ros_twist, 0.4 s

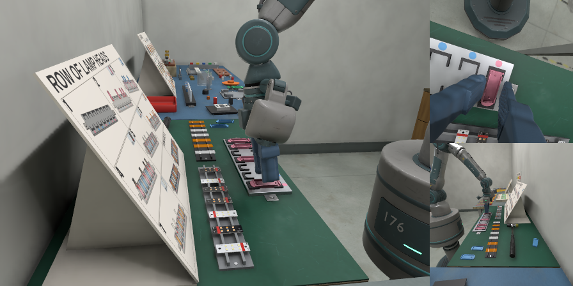R 456 -103 38, -9 19 -98, 25 95 16, 24. Base. Camera 783 357 310, -39 -85 -35, -91 40 2

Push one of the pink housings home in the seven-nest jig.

twist: {linear: {x: 0.001, y: -0.001, z: -0.031}, angular: {x: 0.00, y: 0.00, z: 0.00}}
gripper: {position: 0.024}
cmd_vel: {linear: {x: 0.000, y: 0.000}, angular: {z: 0.000}}
